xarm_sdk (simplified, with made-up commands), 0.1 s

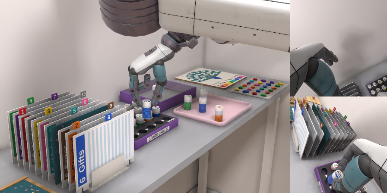R 770 -14 929, 0 0 -100, 77 64 0, 9, tips 21 37 153, 23 78 154, 9 55 79. L 831 66 1325, 0 0 -100, -100 0 0, 119, tips 22 14 152, 30 -130 154, 6 -130 154. Camera 145 890 1325, 54 -78 -33, -82 -57 0
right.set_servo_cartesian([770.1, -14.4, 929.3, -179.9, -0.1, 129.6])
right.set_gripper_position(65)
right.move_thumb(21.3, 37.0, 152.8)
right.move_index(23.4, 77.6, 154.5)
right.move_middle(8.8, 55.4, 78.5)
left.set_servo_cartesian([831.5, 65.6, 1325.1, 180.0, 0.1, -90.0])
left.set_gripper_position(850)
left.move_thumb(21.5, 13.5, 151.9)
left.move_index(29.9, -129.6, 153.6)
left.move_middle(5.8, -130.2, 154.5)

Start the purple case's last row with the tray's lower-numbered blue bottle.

right.set_servo_cartesian([782.8, 24.1, 913.9, -180.3, 0.1, 130.0])
right.set_gripper_position(0)
right.move_thumb(23.2, 53.1, 148.7)
right.move_index(25.8, 61.6, 149.5)
right.move_middle(8.8, 55.4, 78.4)
left.set_servo_cartesian([831.3, 65.8, 1325.2, 180.0, 0.0, -90.0])
